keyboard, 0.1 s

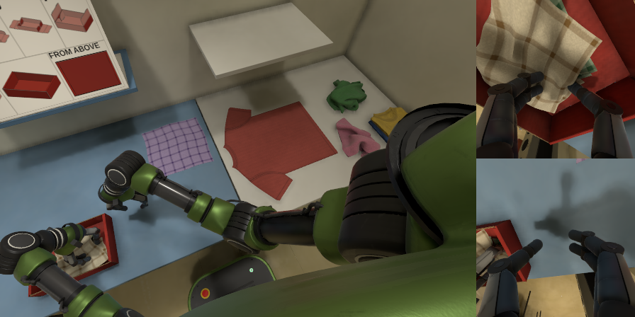R -352 739 248, 0 100 0, 95 0 32, 40, tips 0 -29 145, 12 28 146, -12 28 146. L -498 821 121, 5 99 -10, 42 8 90, 37, tips 0 27 145, 12 -26 146, -12 -27 146. Base. Camera 842, 0 86 50, 100 0 0

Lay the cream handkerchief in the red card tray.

L> r1 e2
